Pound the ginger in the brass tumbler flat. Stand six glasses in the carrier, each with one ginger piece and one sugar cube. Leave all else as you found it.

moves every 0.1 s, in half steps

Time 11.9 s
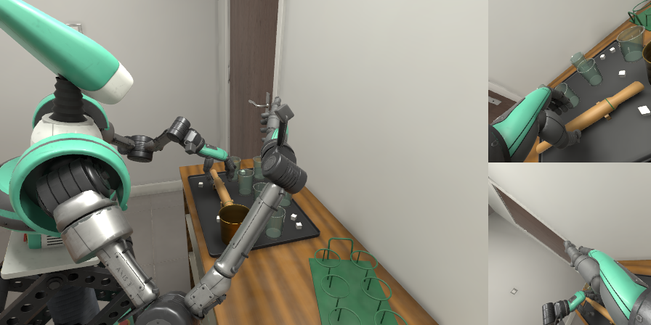C526 R503550416432496573574495568000t564596580i523580605m505585611r487578605l468568591e468615331 L481619468510599503405510471046t515483624i521423625m504423625r488422622l472420609e400613514

hold
R500498500
hold
hold
L505520502
L511540504
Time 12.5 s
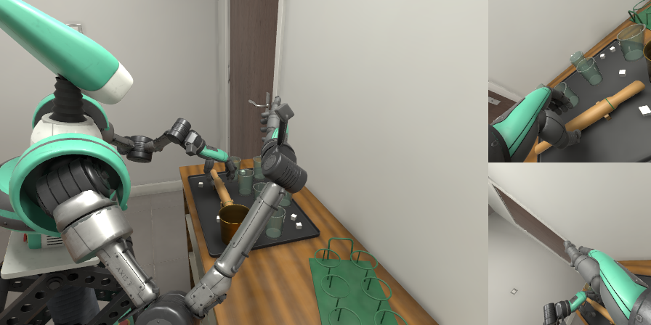C526 R503550416432496573574495568000t564596580i523580605m505585611r487578605l468568591e468615331 L482621468510599503405510470046t515483624i521423625m504423625r488422622l472420609e400613514

L508546503e481508503
L505538502t500498500i500503500m500503500r500503500l500503500e484504503
L503530501t500495500i500505500m500505500r500505500l500505500
L502526499m500505500
Lt500499500i500501500m500501500
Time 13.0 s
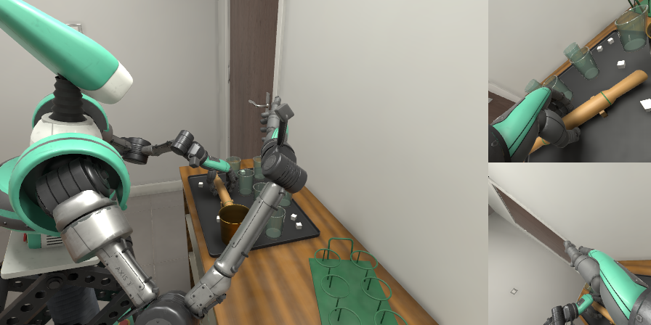C526 R503550416432496573574495568000t564596580i523580605m505585611r487578605l468568591e468615331 L483630469510599503405510470038t515480624i521427625m504427625r488427622l472425609e396615514

L500504500t500497500i500502500m500501500l500501500
Lt499500500i500501500
Lt500497500i500502500m500502500r500506500l500506500
Lt500499500i500502500m500502500r500502500l500502500
Lt500496500i500505500m500505500r500505500l500505500
Lt500496500i500505500m500505500r500505500l500505500
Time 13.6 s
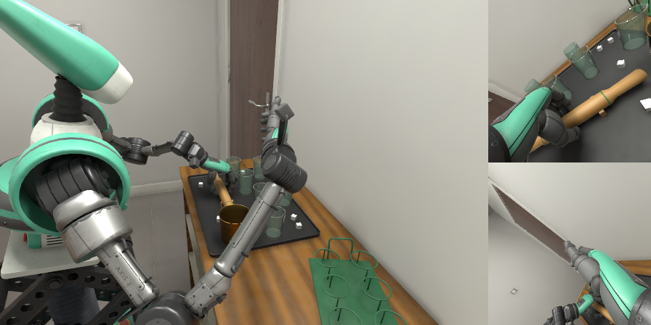C526 R503550416432496573574495568000t564596580i523580605m505585611r487578605l468568591e468615331 L483630469510599503405510470032t515477624i521431625m504430625r488431622l472429609e396615514

Lt500496500i500505500m500505500r500505500
Lt500501500i500500499m500502500r500500499l500505500
Lt500495499i500502499m500500499r500501499
Lt500494499
Lr500499500
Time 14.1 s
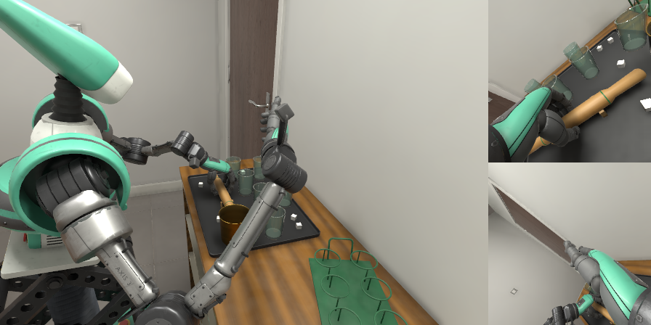C526 R503550416432496573574495568000t564596580i523580605m505585611r487578605l468568591e468615331 L483630469510599503405510471029t515477624i521433625m504433625r488433621l472436609e396615514

Lm500501500r500500501
Lr500501500
hold
Lr500502499
hold
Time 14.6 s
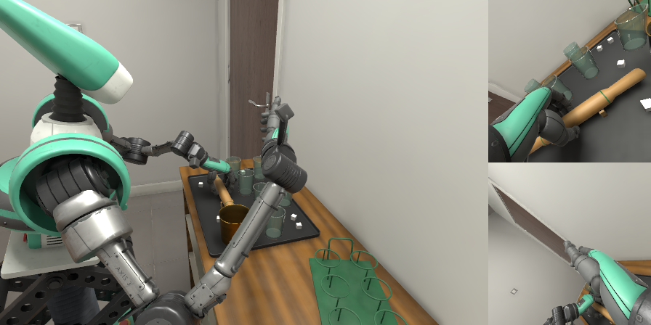C526 R503550416432496573574495568000t564596580i523580605m505585611r487578605l468568591e468615331 L483630469510599503405510471029t515476624i521433625m504433625r487433621l472436609e396615514

hold
Lt501489497i500505499m500502499
Lt501481495i500510498m500505499r500502499
Lt502474492i500513496m500507498r500503499
Li499513496
Li499514496m500507498l500501500
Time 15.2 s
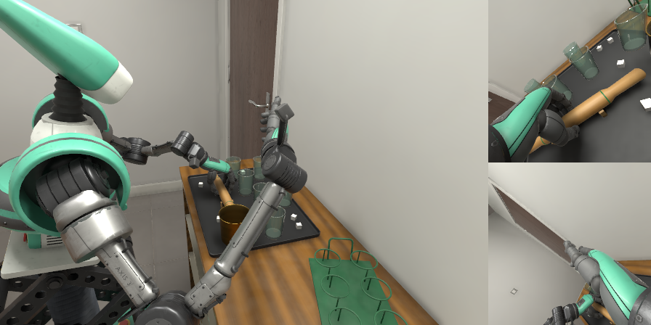C526 R503550416432496573574495568000t564596580i523580605m505585611r487578605l468568591e468615331 L483630469510599503405510471026t515475624i521434625m504433625r487433621l472436609e396615514

Lt502475492
hold
hold
L497480499
L497456499497500499500
L497426499487500495500
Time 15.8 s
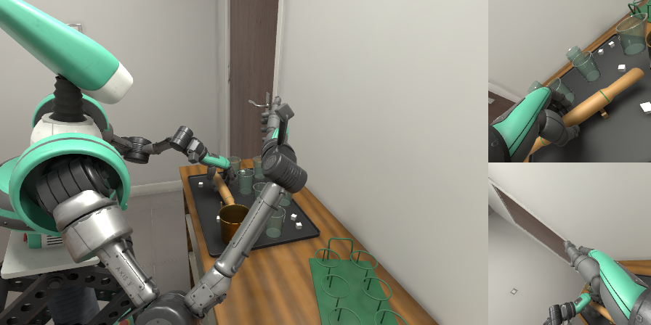C526 R503550416432496573574495568000t564596580i523580605m505585611r487578605l468568591e468615331 L483624468510599501405510470026t515474624i521433625m504434625r487434621l472437609e397614514

L496410500474502493500
L495408494467502492500
L498416487464502491500
L503428479463502492500
L505436473463502492500e512504492
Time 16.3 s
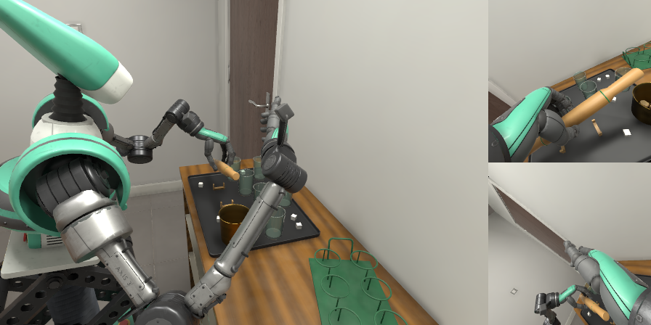C526 R503550416432496573574495568000t564596580i523580605m505585611r487578605l468568591e468615331 L483604465517595474405509469026t515474624i521433625m504434625r487434621l472437609e399613514

L507444468464502491500
L507450465464502491500
L508458461463502492500
L508464456463502492500
R500500500 L510466453464502491500
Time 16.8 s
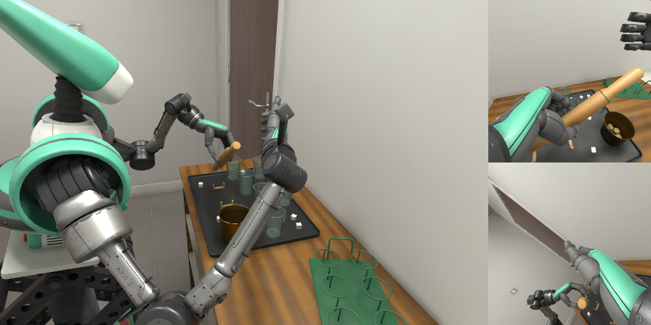C526 R503550416432496573574495568000t564596580i523580605m505585611r487578605l468568591e468615331 L486591453525577442405506468026t515474624i521433625m504434625r487434621l472437609e402617508

L512468452464502491500
L512470452463502492500
L510472453463502492500
L510470453464502491500t500475492r501504499
L511470450464502491500
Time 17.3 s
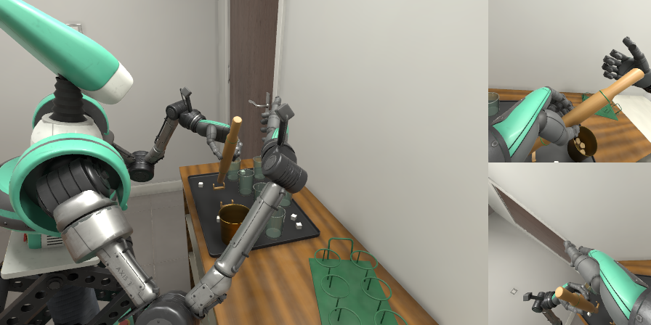C526 R503550416432496573574495568000t564596580i523580605m505585611r487578605l468568591e468615331 L489582439529552420405504468026t515474624i521434625m504434625r488434621l472437609e404624498

L511472450463502492500e497516475
L511472450462502490500e495512485
L511472450464502491500e496508491
L510474448463502492500e499504494
L510474448463502492500e499500498
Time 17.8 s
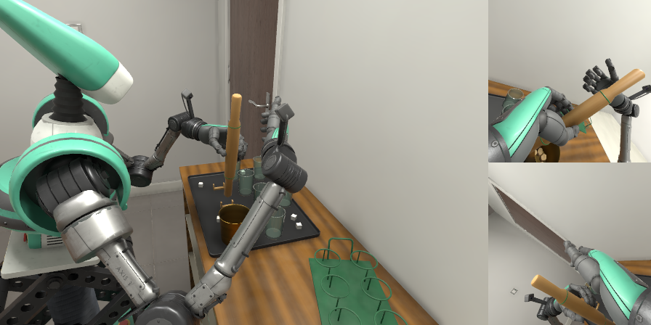C526 R503550416432496573574495568000t564596580i523580605m505585611r487578605l468568591e468615331 L493574425530520407405501469026t515474624i521434625m504434625r488434621l472437609e404627493

L509482451464502491500e497506495
L508508461471502492500e483518484
L506544471478500495500e464530475
R500498500 L504570485e452530483
L500576496
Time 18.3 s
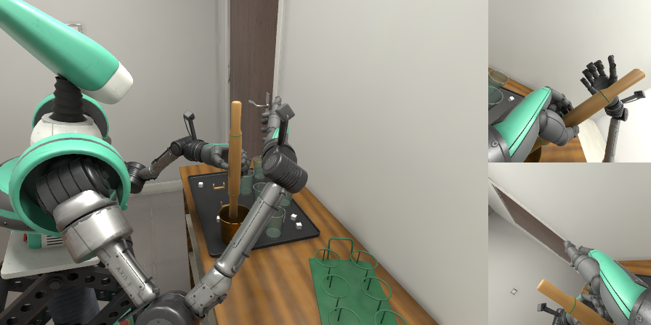C526 R504550416432496573574495568000t564596580i523580605m505585611r487578605l468568591e468615331 L495582417530500405405500470026t515474624i521434625m504434625r488434621l472437609e398631490

L500552500500500500500
hold
L500500500
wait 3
R498500501
L498496501
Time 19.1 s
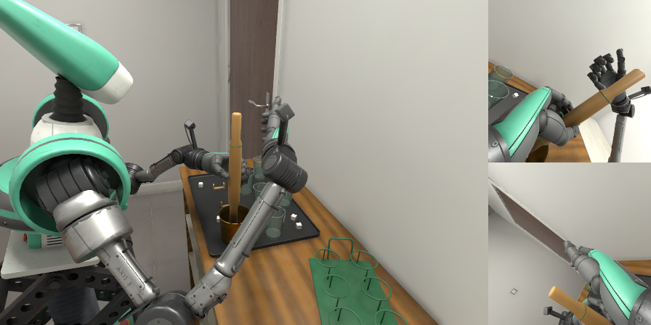C526 R503550416432496573574495568000t564596580i523580605m505585611r487578605l468568591e468615331 L495587417530500405405500470026t515474624i521434625m504434625r488434621l472437609e394633490

hold
hold
hold
R460502519 L501500497499500498500
R423504538 L503502496
R410502539 L503502496498500496500
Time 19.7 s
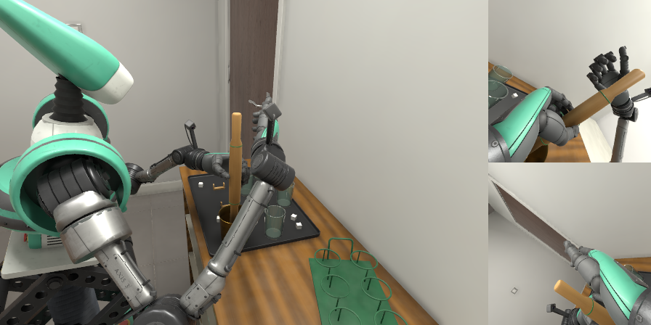C526 R496550420432496573574495568000t564596580i523580605m505585611r487578605l468568591e465617331 L495587417530500405405501470026t515474624i521434625m504434625r488434621l472437609e394633490

R423498529 L502500499
R448498508 L502502499
R471500492i499493496m500491496r501491496l501494497
R488504488i499487493m500485492r501486493l501490493 Lt502475492
R495506494i499488492m500486492r501487492l501490493 L500498500
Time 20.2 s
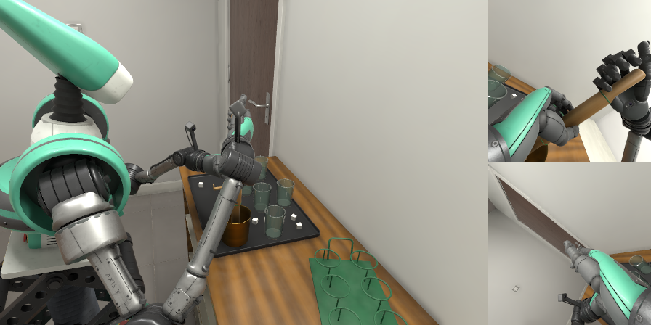C526 R484551422432496574574495567000t564596580i523573601m505576607r487570601l469562587e460619328 L496587416530499405405502470026t515474624i521434625m504433625r488433621l472437609e394633490

R499508498i500489491m500488491r500489491l501491492
R501510502i500491491m500490490r500490490l500501502
R502508504i500492490m500491489r500492489
R500506504i500493490m501492489r500493489
R501502506i500494490m501493489r500494489
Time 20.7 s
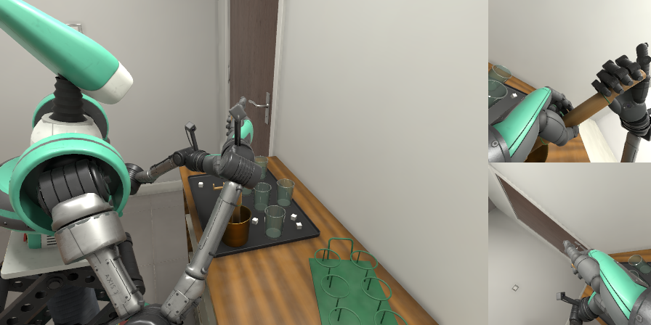C526 R484552422432497573573495568000t565595580i522557585m504558590r488554584l470560586e459620328 L496587417530499405405502470026t514475624i521434625m504433625r488433621l472437609e394633490

R499502507i500494489m501493488r500494489
R500502504i500500501m500494488r500495488
Rm500494488r500501502
Ri500500499m499500500r501500500l500498498
Ri500499499m500500499r500500499
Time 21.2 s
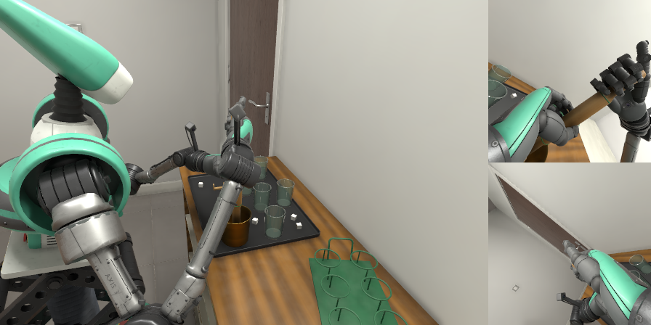C526 R483552423432497573574495568000t566595579i522555582m505550577r488549577l469559586e460620329 L496587416530499405405502470026t514475624i521434625m504433625r488433621l472437609e394633489

Ri500499498r500500499l500497498
Ri500499498r500500498l501497498 Lt504475492m501508497r500504499
Ri500499497r500499498l501497497
hold
Ri500499497m500499497r500499497l500498498
Lt503480494i500511497m500506498r500503499
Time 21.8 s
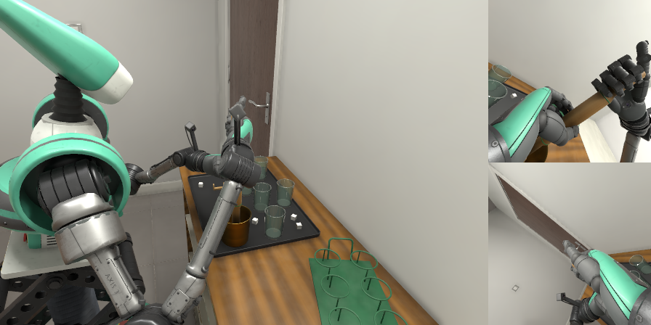C526 R483552423432497573573494568000t566595579i522553580m505550578r488548576l470555581e460620329 L496587416530499405405502470026t514475624i521434625m504434625r487434621l472437609e394633490

Ri500499497m500499497l500499499 L498498501t501492498i500504499m500502499r500501500
Ri500499497m500499497r500499497l500499499 Lt500501500i500499500m500499500r500499500
L498500501t500501500l500498500
R502498499i500499497m500499497l500499499 L499502503502500499500t500501500i500498500m500498500r500498500l500497500
R504474498i500499497m500499497r500499497 L494506525513500505500t500501500i500498500m500498500r500497500l500497500
